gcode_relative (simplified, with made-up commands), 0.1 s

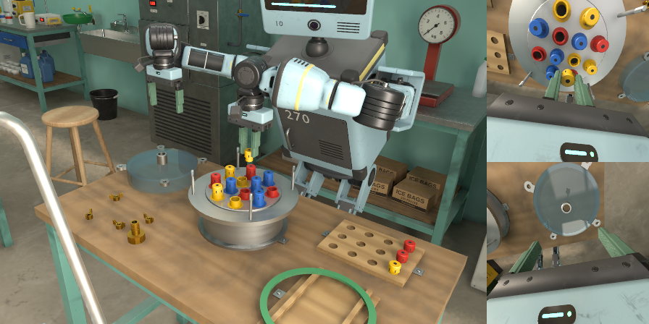R 444 -338 1095, 0 0 -100, 0 -100 0, 110. L 494 32 1061, 0 -1 -100, 1 -100 1, 25. Base. Camera 1315 649 1522, -71 -55 -43, -62 79 1

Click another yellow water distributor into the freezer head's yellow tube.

T2 G91 G1 X2.6 Y-5.2 Z-12.0 A0.0 B0.0 C0.0 S15.4
